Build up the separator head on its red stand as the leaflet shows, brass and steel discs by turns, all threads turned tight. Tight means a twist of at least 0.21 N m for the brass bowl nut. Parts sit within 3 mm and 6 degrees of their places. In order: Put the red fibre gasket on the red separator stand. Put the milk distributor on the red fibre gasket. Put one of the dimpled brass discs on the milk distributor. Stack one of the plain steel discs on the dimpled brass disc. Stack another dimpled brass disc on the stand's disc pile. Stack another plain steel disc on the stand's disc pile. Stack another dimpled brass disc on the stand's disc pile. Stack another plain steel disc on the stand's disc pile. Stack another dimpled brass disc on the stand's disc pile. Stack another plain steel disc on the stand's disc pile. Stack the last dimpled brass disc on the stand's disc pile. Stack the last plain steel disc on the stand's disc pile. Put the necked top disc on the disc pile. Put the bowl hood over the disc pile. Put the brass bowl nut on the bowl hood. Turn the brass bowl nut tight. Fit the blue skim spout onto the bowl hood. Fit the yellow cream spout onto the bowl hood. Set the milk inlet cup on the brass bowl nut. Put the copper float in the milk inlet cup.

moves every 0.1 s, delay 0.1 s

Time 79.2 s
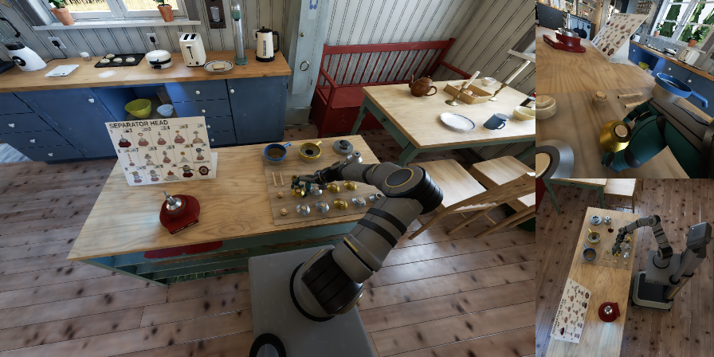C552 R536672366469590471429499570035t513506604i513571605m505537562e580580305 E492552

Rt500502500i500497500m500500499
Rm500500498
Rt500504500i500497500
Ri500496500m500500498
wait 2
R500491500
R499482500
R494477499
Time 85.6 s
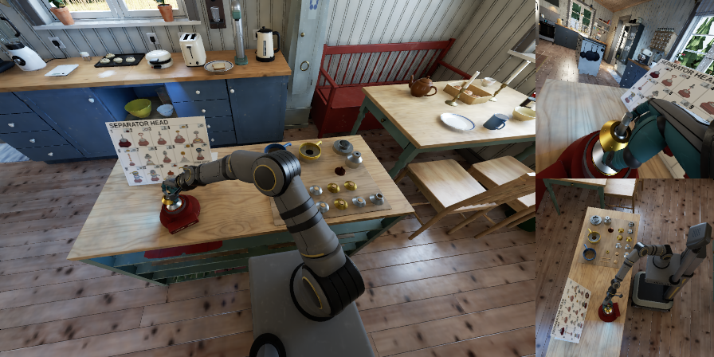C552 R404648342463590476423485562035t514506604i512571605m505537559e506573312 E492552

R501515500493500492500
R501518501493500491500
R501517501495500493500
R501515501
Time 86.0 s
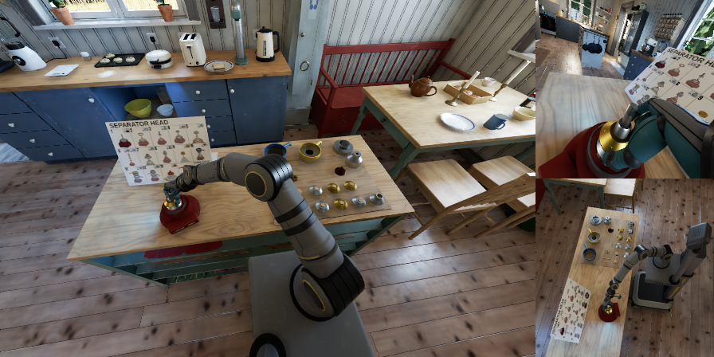C552 R404653342470590469422496563035t514506604i512571605m505537559e502574310 E492552

R501509500
hold
hold
Rt499503500
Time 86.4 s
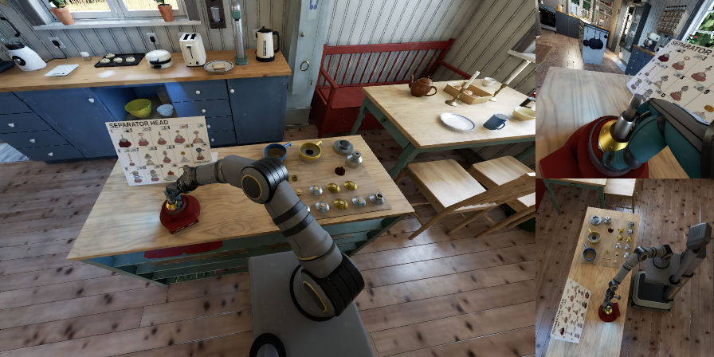C552 R404656342472591468422499563035t514506604i512571605m505537559e499577310 E492552

hold
hold
Rt500502500i501498500
Rt501500500i500499500
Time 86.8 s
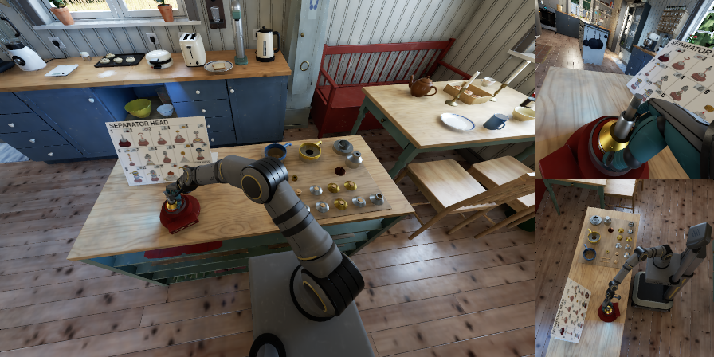C552 R404656342472591468422498563035t513506604i512571605m505537559e499577310 E492552

Rt501499500i500501500
Rt500498500i499502500
Rt500497500i500503500
Rt500497500i500503500
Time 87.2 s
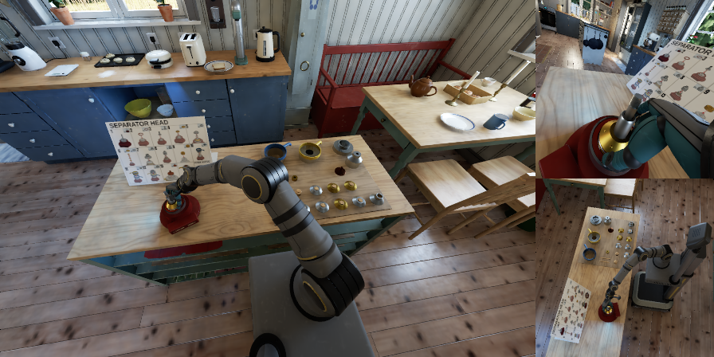C552 R404656342472591468422498563037t513505604i512573605m505537559e499577310 E492552

Rt500496500i501505500m500500501
Ri500504500m500500502
Rt499495500m500500502
Ri500501500m500500502
hold
Rt498494500
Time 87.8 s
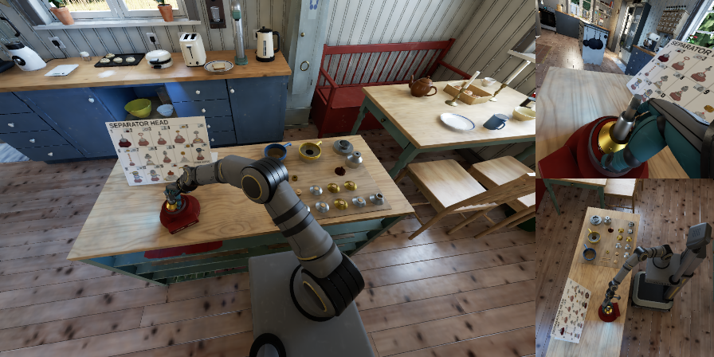C552 R403660344472591468423498563041t513503605i513578605m505537562e498581311 E492552

hold
Rt498493499
R501496499t498492499
R502488499t498492498
R505478499t498491498
R509469500t500498499
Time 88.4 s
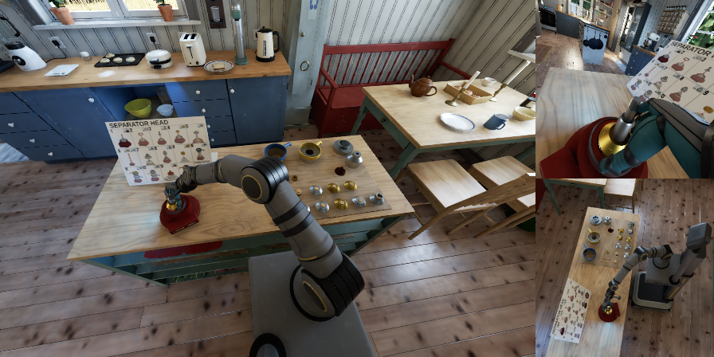C552 R403659344472591468422498563047t512498604i513578605m505537562e498580311 E492552

R518467501500501500500t501503500
R529469502t501504501
R543474502t501503501e532468492
R555479503500501500500e541468494
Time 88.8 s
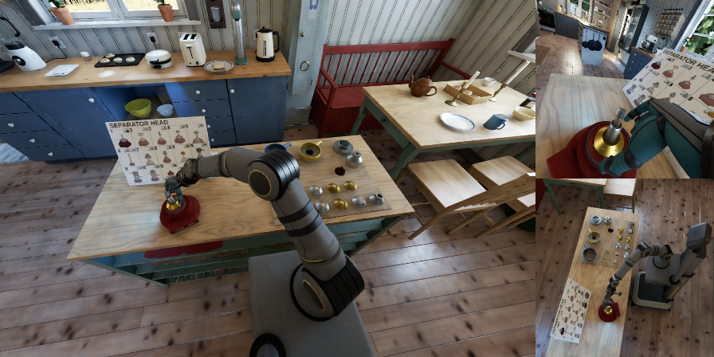C552 R410645342472591468423498563046t512499604i513578605m505537562e504569307 E492552

R564486502t500501500
R569492502499501500500
R571498502499501500500
R571501502
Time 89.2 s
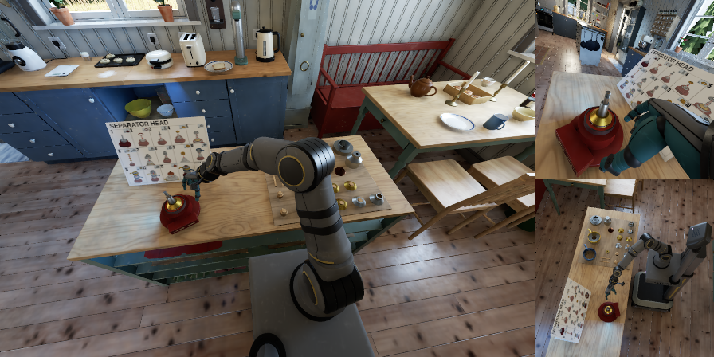C553 R429644343471591469424498564044t513500605i513578605m505537562e518563306 E492552

R571504502500501499500
R571506502500501499500
R571509502
R571510502499501500500
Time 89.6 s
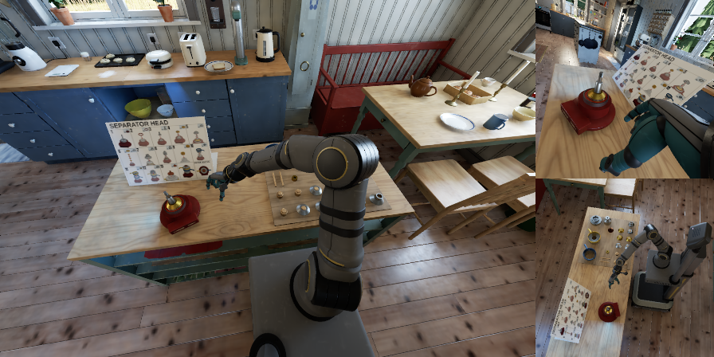C553 R452646344471591470425498566044t513500604i513578605m505537562e534559304 E492552

R571512503499501500500
R570512502
R570513503499501500500
R570514502500501500500
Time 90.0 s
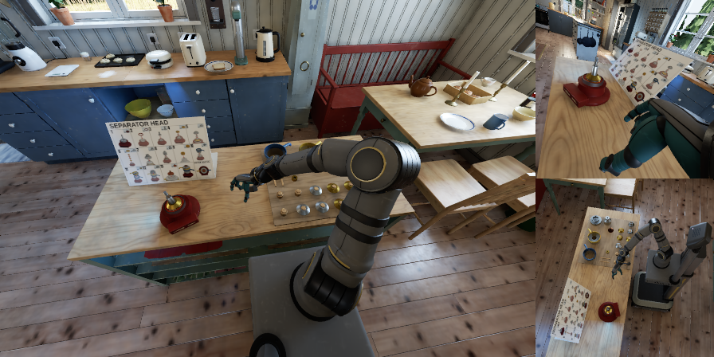C553 R474650345471591470425498567044t513500604i513578605m505537562e548558301 E492552

R569515503500502500500e527502485
R569516502e525503486
R568516502
R569516502499501499500
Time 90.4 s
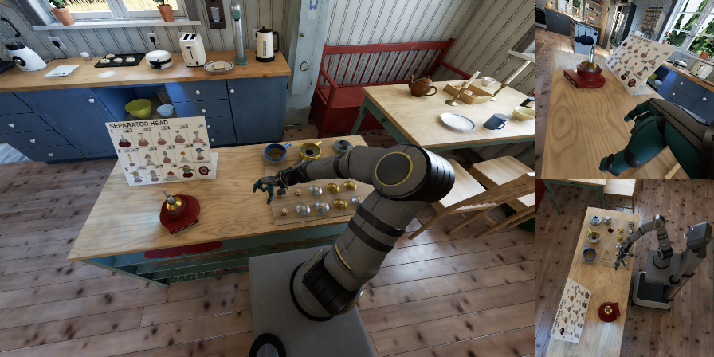C552 R497650346470591471427498568044t513500604i513578605m505537562e559555296 E492552

R569517503
R568518503499501499500
R568519502500501500500
R567519502500502500500
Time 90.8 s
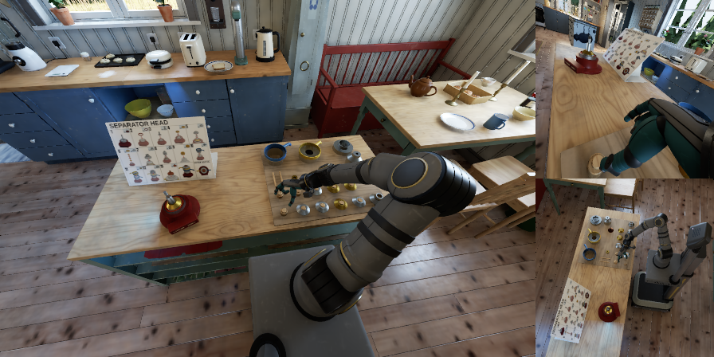C552 R519656347470591470428499569044t513500604i513578605m505537562e567557293 E492552

R564518502
R556516502
R542513501
R525508501
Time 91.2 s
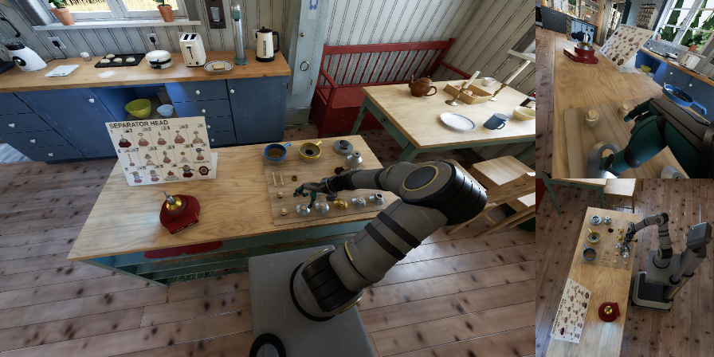C552 R539662347469591471429498570044t513500604i513578605m505537562e575562292 E492552

hold
hold
hold
hold
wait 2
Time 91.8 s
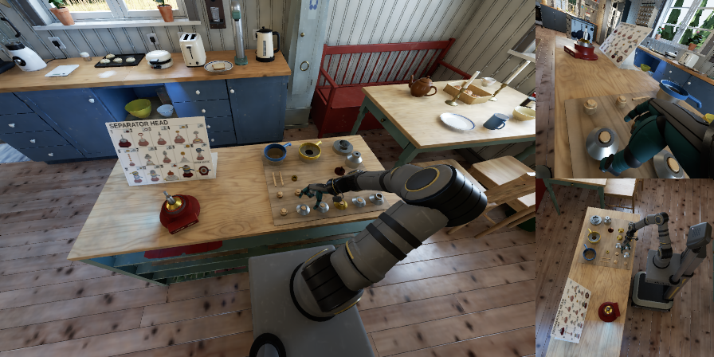C552 R544663347469591471429498570044t513500604i513578605m505537562e577564292 E492552

R499500500
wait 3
R495504496500501500500
R491509492
R489514490
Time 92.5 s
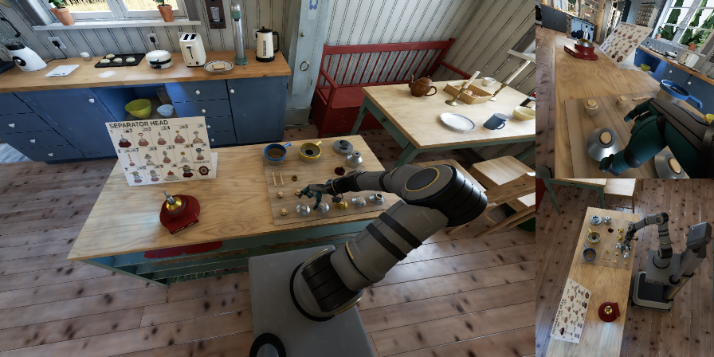C552 R543663347469591471429498570044t513500604i513578605m505537562e577564292 E492552

R491517491
R495519495
R498519497
R499514499
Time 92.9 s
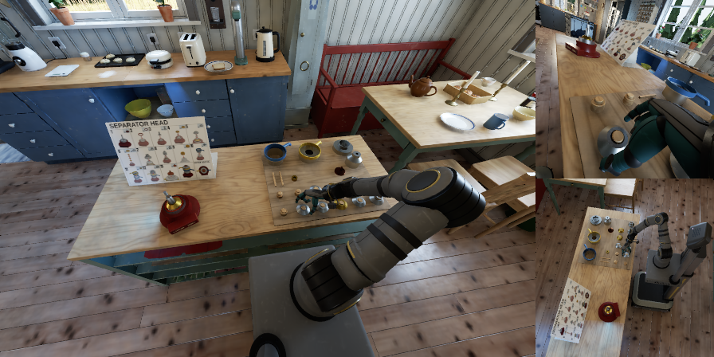C552 R540669344469591471429498571044t513500604i513578605m505537562e579566293 E492552

hold
hold
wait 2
Rt500505500i500495500
hold
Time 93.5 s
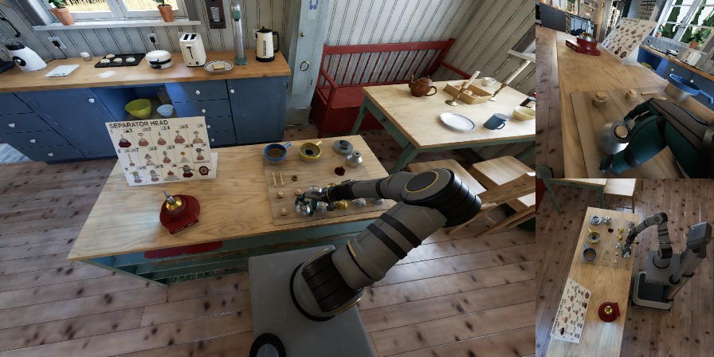C552 R540672344469591471429498571044t513501604i513578605m505537562e580569294 E492552

Rt500505500i500495500
Rt500504500i500495500
Ri500495500
Rt500499500i500499500
Rt500502500i500497500m500500499
Ri500498500m500500498
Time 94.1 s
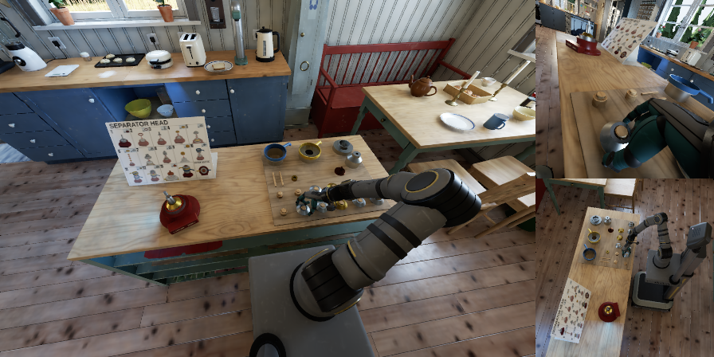C552 R540672344469591471429498571035t512506604i513571605m505537561e580569294 E492552

Rt500503500i500497500
Rt500503500m500500498
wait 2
R500491501
R499483501
R495478502
R488479504
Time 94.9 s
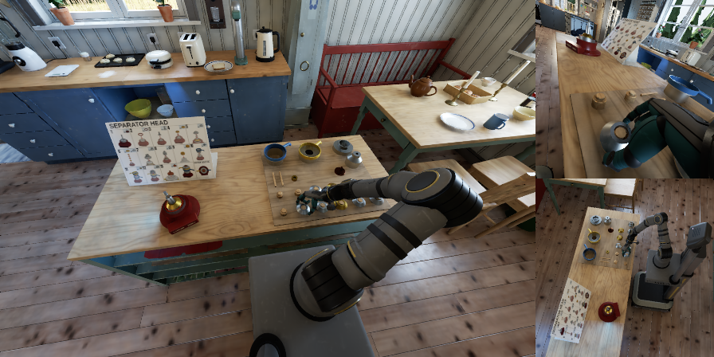C552 R540670344469591471429499571035t512506604i512571605m505537559e579567293 E492552

R475480508
R461478512500499501500
R448477515501498501500
R440476516501498502500
